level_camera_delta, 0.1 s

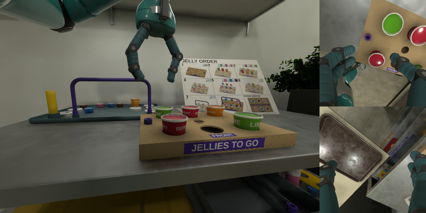R 371 -120 1, 0 100 0, -73 0 68, 126, tips 0 -75 146, 12 74 147, -12 74 147. L -9 -29 275, -2 100 0, 90 2 43, 63, tips 0 40 146, 12 -39 146, -12 -40 147. Base. Head 43 9. Camera 121, 0 16 99, 100 0 0

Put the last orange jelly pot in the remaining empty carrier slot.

R500500500 L477485545503494502501t500500500m500500500 B500500500
